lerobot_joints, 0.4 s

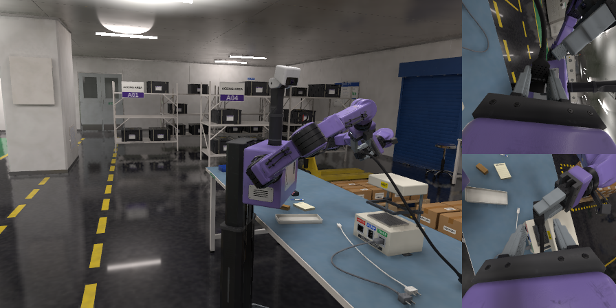R joints 130 35 86 100 121 74 -87, 413 42 443, 1 67 -74, 74 49 46, 56. L joints 108 57 85 98 144 96 -44, 414 98 396, -46 -84 -29, -53 0 85, 33. Torso joints 728. Base. Camera 436 -1428 643, -38 91 -18, 92 39 2
{"right_j1.pos": 130.4, "right_j2.pos": 34.9, "right_j3.pos": 85.7, "right_j4.pos": 99.8, "right_j5.pos": 121.2, "right_j6.pos": 74.4, "right_j7.pos": -87.2, "right_grip.pos": 60, "left_j1.pos": 108.4, "left_j2.pos": 56.7, "left_j3.pos": 84.9, "left_j4.pos": 98.3, "left_j5.pos": 143.8, "left_j6.pos": 95.6, "left_j7.pos": -44.1, "left_grip.pos": 35, "t1.pos": 728.3, "forward.pos": 0.0, "left.pos": 0.0, "turn_left.pos": 0.0}

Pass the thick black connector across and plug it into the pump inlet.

{"right_j1.pos": 127.2, "right_j2.pos": 31.0, "right_j3.pos": 84.5, "right_j4.pos": 101.6, "right_j5.pos": 119.8, "right_j6.pos": 66.8, "right_j7.pos": -82.4, "right_grip.pos": 60, "left_j1.pos": 108.3, "left_j2.pos": 56.8, "left_j3.pos": 85.0, "left_j4.pos": 98.5, "left_j5.pos": 144.0, "left_j6.pos": 95.4, "left_j7.pos": -44.3, "left_grip.pos": 0, "t1.pos": 728.3, "forward.pos": 0.3, "left.pos": 0.0, "turn_left.pos": 0.0}
